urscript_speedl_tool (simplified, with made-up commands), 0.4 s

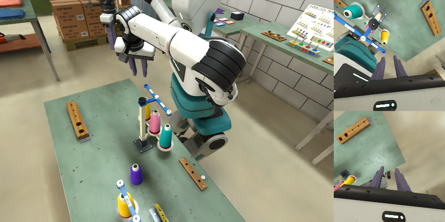R -263 451 955, 0 100 -1, 9 1 100, 40. L -86 415 641, 2 92 40, -99 -2 11, 31. Base. Camera 1499, 4 70 71, 100 -6 0

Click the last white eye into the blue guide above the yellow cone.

right: speedl(in_tool([0.001, -0.002, -0.001, 0.00, 0.00, 0.00]), a=5)
right: rq_move(175)
left: speedl(in_tool([0.000, 0.000, 0.000, 0.00, 0.00, 0.00]), a=5)
left: rq_move(194)
set_base([-0.001, 0.000, 0.008])
